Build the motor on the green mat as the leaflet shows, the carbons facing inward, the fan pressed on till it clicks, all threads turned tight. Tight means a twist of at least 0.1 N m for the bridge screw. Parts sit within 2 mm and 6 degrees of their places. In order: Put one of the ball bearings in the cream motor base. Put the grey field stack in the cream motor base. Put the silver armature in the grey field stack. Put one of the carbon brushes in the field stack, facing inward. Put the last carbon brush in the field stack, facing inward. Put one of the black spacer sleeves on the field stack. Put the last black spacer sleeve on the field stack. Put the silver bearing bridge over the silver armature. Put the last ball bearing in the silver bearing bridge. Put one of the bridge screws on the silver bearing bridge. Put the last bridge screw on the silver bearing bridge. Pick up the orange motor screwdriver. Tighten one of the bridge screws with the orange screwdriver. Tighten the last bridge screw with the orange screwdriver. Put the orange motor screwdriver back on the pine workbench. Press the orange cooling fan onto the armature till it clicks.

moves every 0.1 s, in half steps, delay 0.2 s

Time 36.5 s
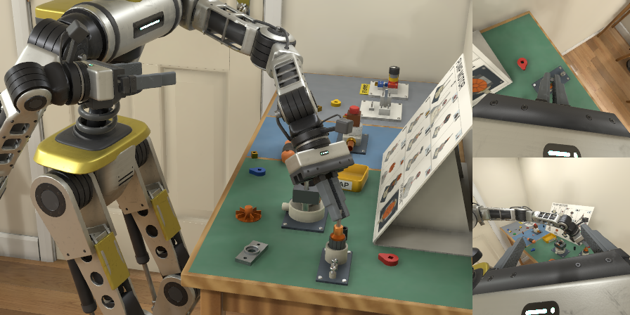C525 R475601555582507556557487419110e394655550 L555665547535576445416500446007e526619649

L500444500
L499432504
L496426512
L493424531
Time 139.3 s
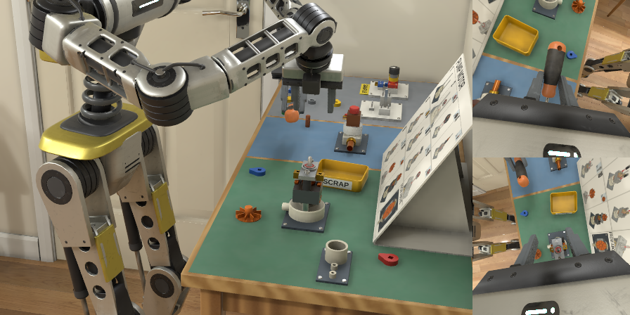C525 R545630604509585552599500483055e479608547 L540655662492578438401500512030e512594758

R499436520534498496500 L518416430479500504500
R500450516534498496500e500504497 L521428420479502504500e549488462
R501466511532498495500e494522501 L521440411480502502500
R501478506524498496500e495528506 L522454412479500501500
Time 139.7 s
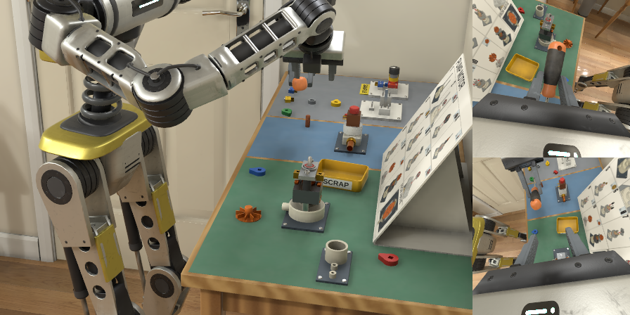C525 R546616608511568572599500485055e478609546 L543636647490568427401499514030e519592752

R499488504517498498500 L520468421479500501500
R500496503508500499500 L515480443480500502500
R502500501503500500500 L509488464480500502500
L505492481483500502500
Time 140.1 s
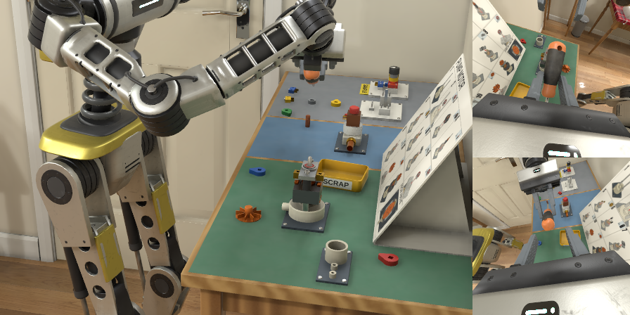C525 R546613609511558581599500486055e477613547 L547628629488554417401500514030e529591742

R499500502 L502496491489500501500
L501498496494500501500
hold
hold
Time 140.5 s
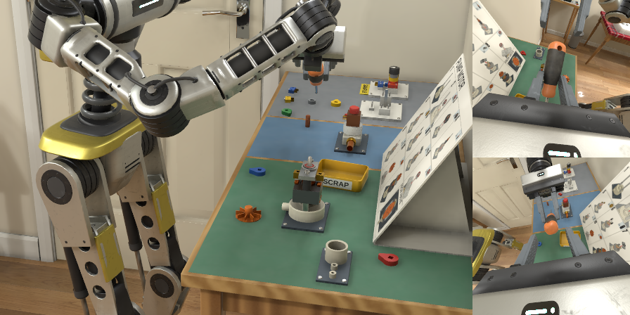C525 R546613609511557581599500486055e477613547 L548627627488548413401500514030e529594742

hold
R501506508
R502512517
R503520531
R505526538
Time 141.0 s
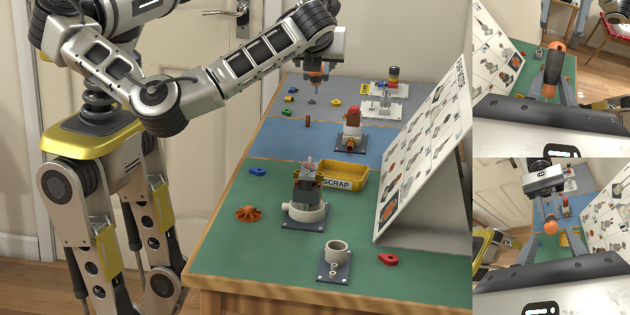C525 R546614610511557581599500486055e477614548 L548627627488548413401500514030e529594742

R506528541
R504526539501500498500
R503520531
R502514523
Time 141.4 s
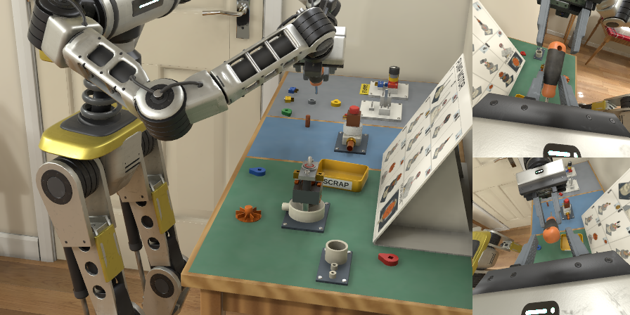C525 R547620619511557581599500486055e479617551 L548627627488548413401500514030e529594742

R501508511
hold
hold
R500500500500500500460
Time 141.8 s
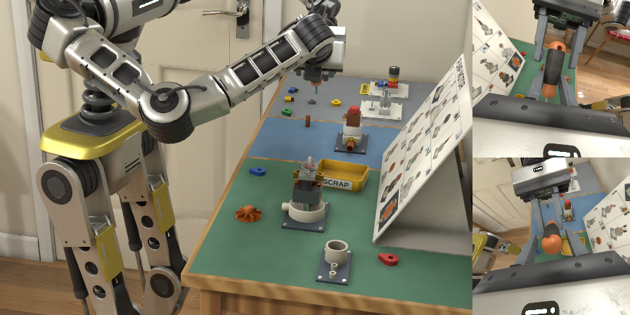C525 R547622623511557581599500486055e479618553 L548627627488548413401500514030e529594742

R500500500500500500460
R500500500500500500460
R500498500500500500490
R500498500500500500490
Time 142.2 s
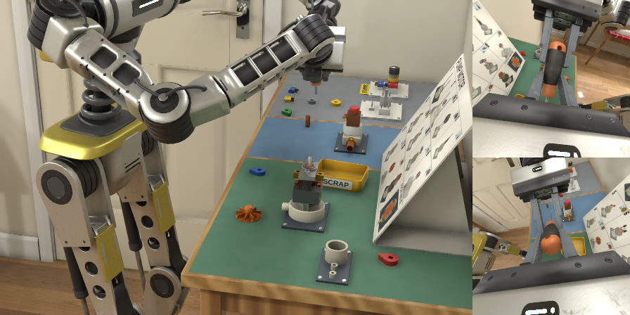C525 R547622623511557581599500486032e479618553 L548627627488548413401501514030e529594742

R500500500500500500490
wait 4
L500500500500500500530
hold
hold
hold
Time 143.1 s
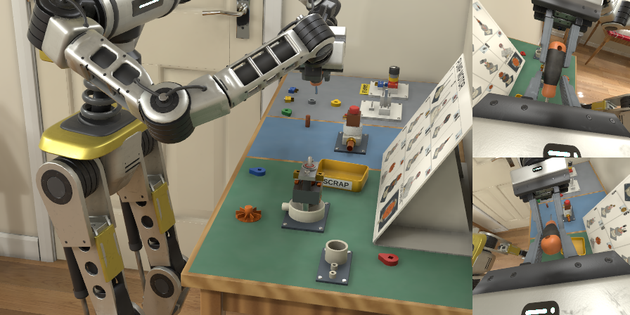C525 R547622623511557581599500486032e479618553 L548627627488548413401500514060e529594742

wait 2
L501494511
L503486525
L504476542
L507466558
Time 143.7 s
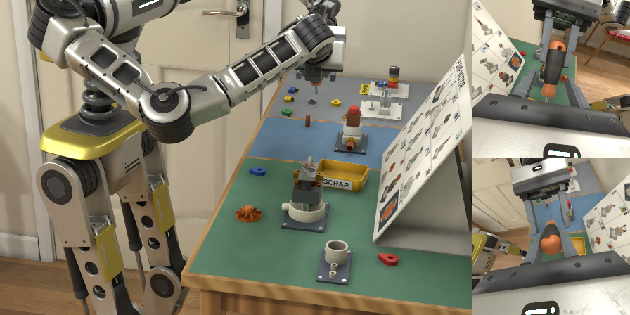C525 R547622622511557581599500486032e479618553 L548625629488548413401501514060e528594744

L508466560
L507474549
L505484529
L503492513
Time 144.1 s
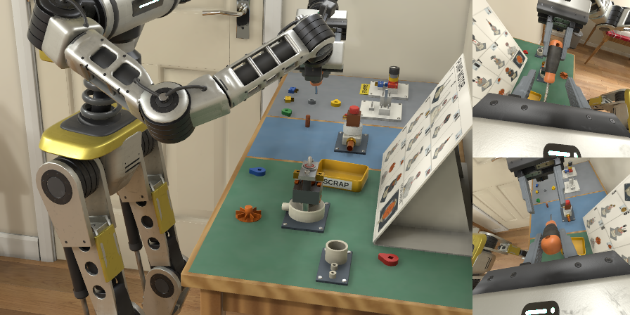C525 R547622623511557581599500486032e479618553 L550619640488548413401501514060e520593752

L500498503
hold
hold
R496494492494490501500
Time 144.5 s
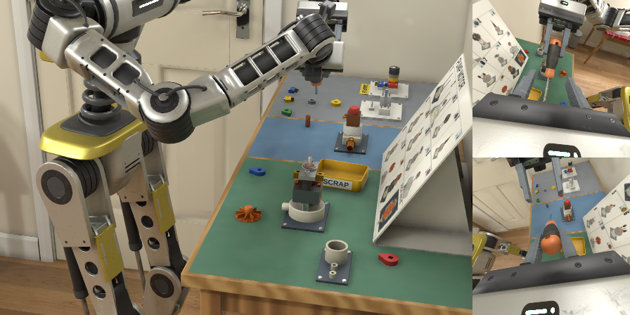C525 R547622623511557581599500486032e479618553 L550618643488548413401501514060e519592752

R493488484486476501500
R491484480477462500500
R490484477473454499500 L500502497
R492484475473450496500 L497506487502498501500
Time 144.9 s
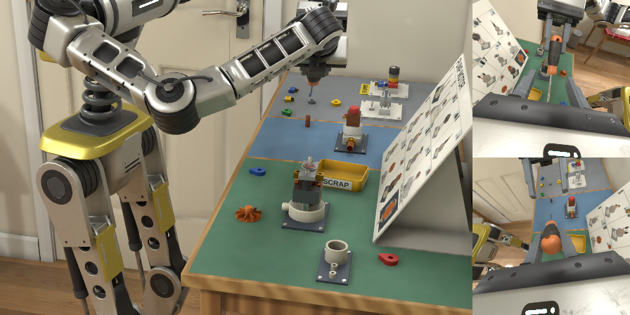C525 R546620619498565576600499503032e484611555 L550618643488548413401500514060e519592752

R490484474472448493500 L493512477503498500500
R490484474472448490500e525420536 L489530463504496498500
R493482474473450486500e516412528 L488550452506494499500
R497482472474450484500e506418528 L486564445507492501500e539504462
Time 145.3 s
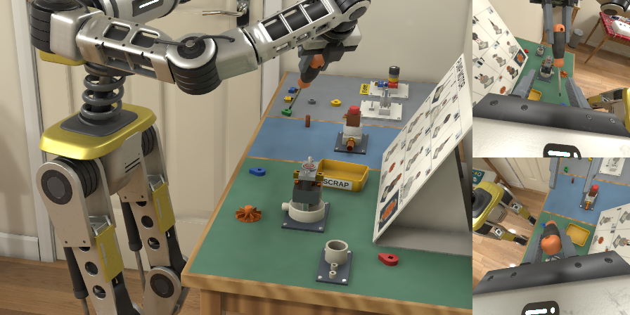C525 R544616613474582551589500546032e492595564 L548623637490550414401500512060e522593750

R500482472477448481500e501426527 L484574443507492501500
R500480472478448480500e496432520 L486576445508492499500
R500482472479448478500e491442511 L485576449508492499500
R501482473483448476500e487450500 L488566457506494499500
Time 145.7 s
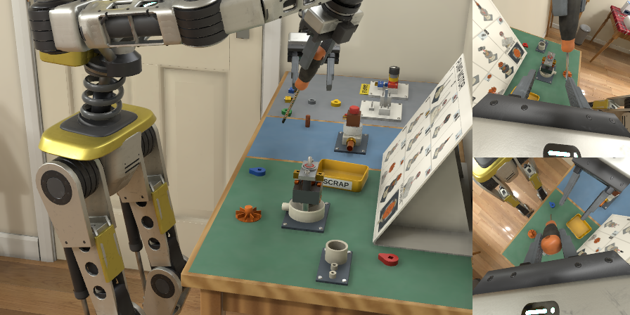C525 R543612607472593523564500577032e493578570 L545639624495555417400500506060e531594740

R503482474486448476500e483462489 L492554465506494499500
R505482475489450473500 L495538478508492499500
R505482475491450472500 L497524487507492501500
R503484474495452475500 L498514493506494502500
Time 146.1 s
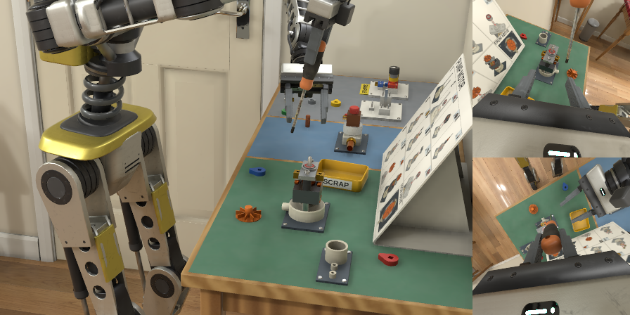C525 R544608601486599505529500596032e489569567 L543650617499560420400500501060e537593730

R503494477496460479500 L501506498504496501500
R503514484499474486500 L501502498
R502534494501488493500
R501538498
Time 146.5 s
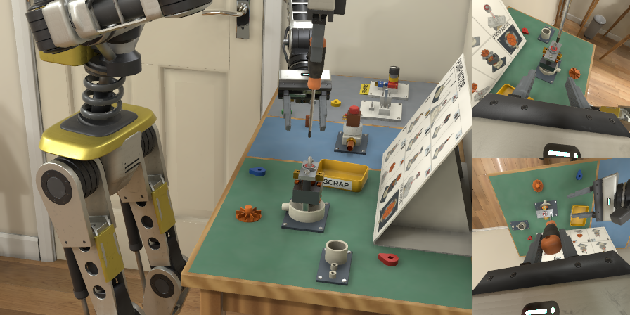C525 R545608597499600500504500600032e485568560 L543651617500561421400499499060e538593728

R500530500500500500500
R500518500
R499508502
hold
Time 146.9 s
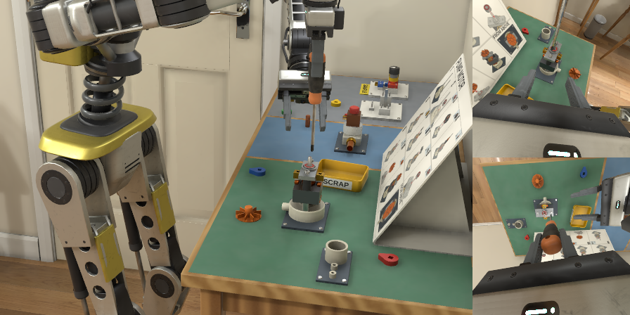C525 R545615597500600500503500600032e485571558 L543651616500561421400499499060e538593728

R500500500
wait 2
R499504502498496499500
R497508503498492499500
R499510502500492500500
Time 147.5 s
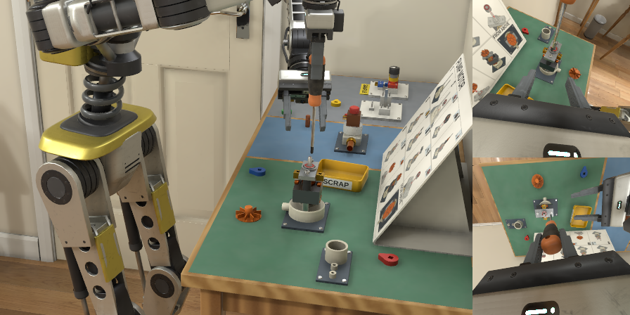C525 R545616597501600500501500600032e485571558 L543651617500561421400499499060e538593728

R499512502500492500500
R500512500
R500510500
R502512501
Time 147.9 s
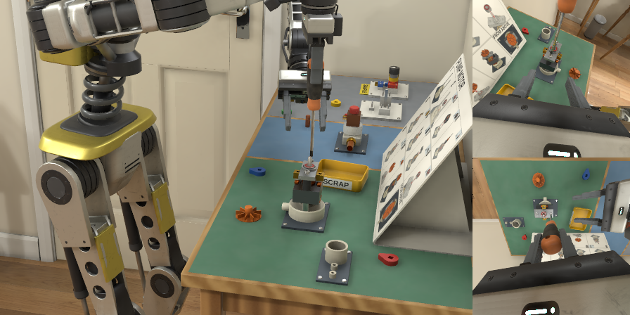C525 R545619597501600500496500600032e485573557 L543651617500561421400499499060e538593728

R502512501500508500500
R502508501500548500500
R502510501501592498500
R502510501501610498500e497488500
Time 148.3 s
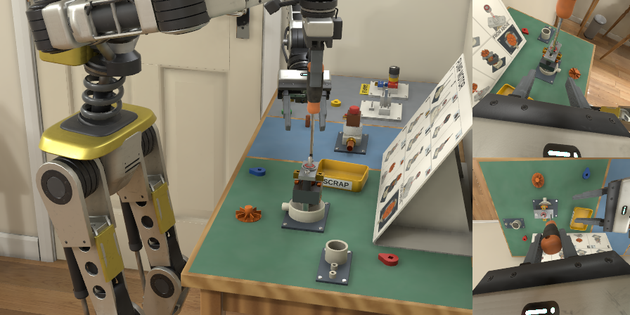C525 R545619597500600500512500599032e485573557 L543651617501561421400499499060e538593728

R502510501500614500500
R502510501500614500500
R502510501500614500500
R501510498503614500500
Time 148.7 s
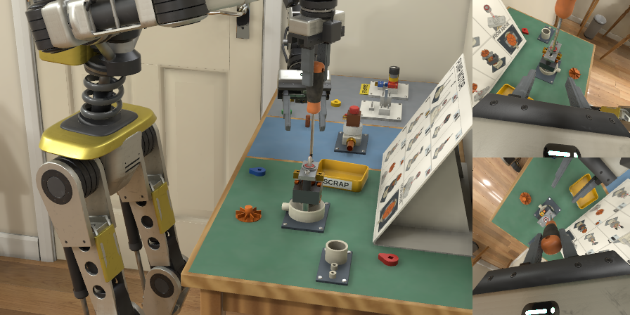C525 R545619598501600499582500557032e485570558 L543651617501561421400499499060e538593728

R501510498503616500500
R500510500502616501500e498486506
R502510501500614500500
R502510501500614500500
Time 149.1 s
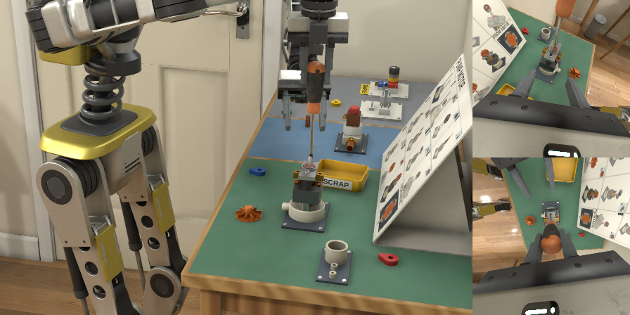C525 R545619597501600499596499474032e484567559 L543651616500561421400499499060e538593728

R500510500502614501500
R500510500503614500500
R500510500502616501500
R502510501502616501500
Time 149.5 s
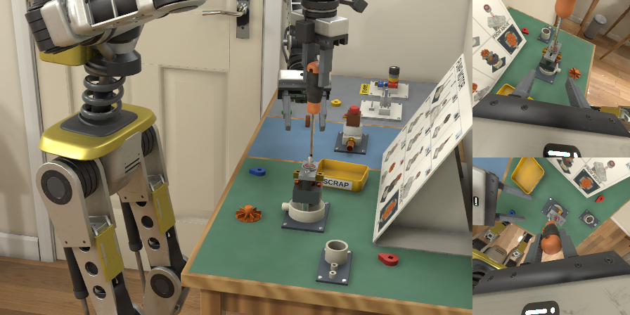C525 R545619597500600499533499405032e484565560 L543651617500561421400499499060e538593728

R500510503502614501500e495482509
R499510502503614500500
R499510502503614500500
R499510502503614500500
